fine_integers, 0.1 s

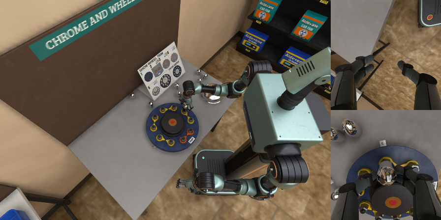R 386 -311 122, 0 0 -100, -67 74 1, 36, tips 0 -26 145, 12 27 146, -12 26 146. L 413 251 161, 35 0 -94, -91 25 -33, 52, tips 0 35 146, 12 -34 146, -12 -34 146. Base. Camera 525 396 1292, 1 -50 -87, -100 -2 0
38563,-31057,12166,11294,-29293,-77,3591,0,-2638,14508,1152,2732,14639,-1152,2595,14622,41304,25077,16144,-17414,22501,-3064,5214,0,3503,14566,1152,-3404,14649,-1151,-3439,14635,0,0,0

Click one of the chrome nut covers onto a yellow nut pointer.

38559,-31077,11725,11294,-29294,-71,2089,0,-1287,14095,1152,1531,14336,-1152,1586,14336,41306,25067,16146,-17411,22501,-3055,5268,0,3443,14573,1152,-3436,14654,-1152,-3430,14641,1,1,0
